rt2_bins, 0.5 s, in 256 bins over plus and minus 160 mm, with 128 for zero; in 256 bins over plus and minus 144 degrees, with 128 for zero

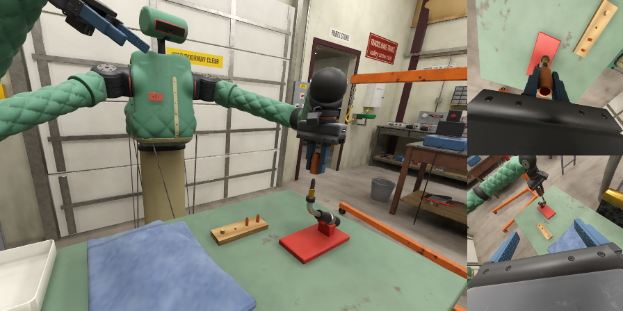R 751 -121 1378, 25 78 -57, 93 -36 -8, 110. L 869 311 1108, 1 0 -100, -96 -28 -1, 24. Camera 1272 -113 1276, -88 39 -26, 40 92 5

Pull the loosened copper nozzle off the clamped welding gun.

0 131 146 116 128 128 127 93 129 132 138 128 125 128 255
